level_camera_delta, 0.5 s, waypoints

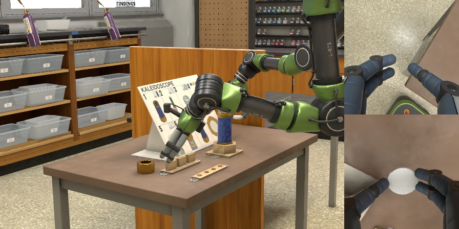R 270 449 2305, 0 100 0, 100 0 8, 38, tips 0 -27 145, 12 27 146, -12 28 146. L -19 401 1500, -54 84 8, 15 0 99, 18, tips 0 18 146, 12 -17 146, -12 -17 147. Base. Camera 540, 0 19 98, 100 2 0

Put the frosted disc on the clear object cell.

R497387489500497500485t500510497i500492498m500491498 L500388500500500500499t500500500i500500500m500500500 B500500500
